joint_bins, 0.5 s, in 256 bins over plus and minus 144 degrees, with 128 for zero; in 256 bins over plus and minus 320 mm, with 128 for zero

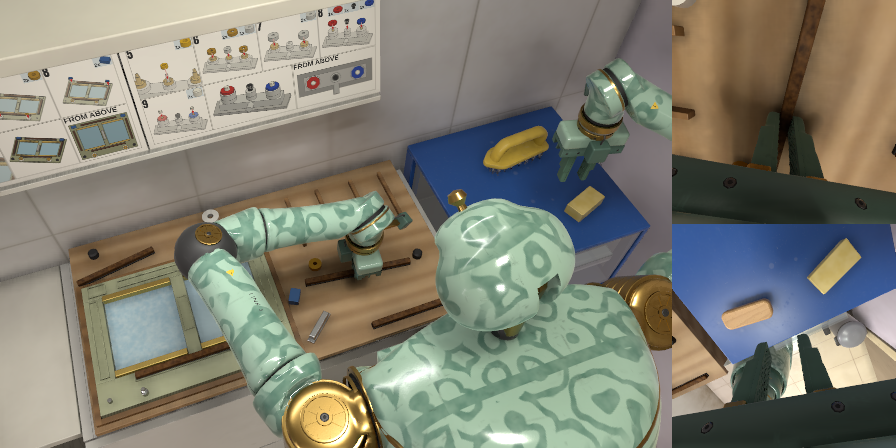R joints 132 76 -100 118 -121 130 11, 400 -367 1059, 0 0 -100, -25 -97 0, 28. L joints 105 20 -106 110 -124 89 -31, 446 39 877, 12 -1 -99, -99 11 -12, 12. Torso joints 265. Base. Camera -158 325 1938, 55 -21 -81, -35 -94 1

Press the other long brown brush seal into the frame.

128 128 128 128 128 128 128 66 129 128 129 129 129 129 128 0 128 128 128 128
